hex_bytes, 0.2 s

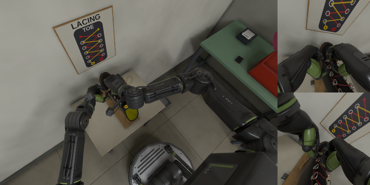R -75 627 311, -16 95 28, -65 -31 69, 0, tips 18 37 106, 19 53 109, 6 44 67, -10 42 60, -22 41 55. L -91 630 287, 70 58 43, 61 -15 -78, 5, tips 18 -32 107, 18 -62 108, 6 -43 74, -10 -40 66, -22 -39 59. Base. Camera 800, 10 90 42, 99 -11 0

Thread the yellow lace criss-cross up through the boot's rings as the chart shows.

800800800800800800FF78008008008008008008008008008008008008008008007FF7F880F80E76D7ECF22800800800800800800800800800800800800800800800800800800
